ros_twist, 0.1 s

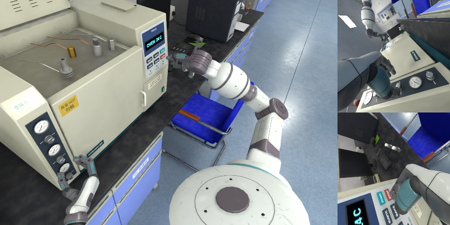R 694 -632 1144, 99 1 -15, -10 -67 -74, 0, tips 30 55 100, 26 60 154, 9 55 93. L 663 54 1040, 98 -18 3, 18 97 -17, 47, tips 22 -24 153, 30 -92 155, 6 -92 154. Camera 205 215 1736, 33 -62 -71, -84 -53 7

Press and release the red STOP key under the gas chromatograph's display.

right_twist: {linear: {x: 0.055, y: -0.009, z: -0.012}, angular: {x: 0.00, y: 0.00, z: 0.00}}
right_gripper: {position: 0.000}
right_thumb: {thumb_x: 0.000, thumb_y: 0.000, thumb_z: 0.000}
right_index: {index_x: 0.000, index_y: 0.000, index_z: 0.000}
right_middle: {middle_x: 0.000, middle_y: 0.000, middle_z: 0.000}
left_twist: {linear: {x: 0.000, y: 0.000, z: 0.000}, angular: {x: 0.00, y: 0.00, z: 0.00}}
left_gripper: {position: 0.047}
left_thumb: {thumb_x: 0.000, thumb_y: 0.000, thumb_z: 0.000}
left_index: {index_x: 0.000, index_y: 0.000, index_z: 0.000}
left_middle: {middle_x: 0.000, middle_y: 0.000, middle_z: 0.000}
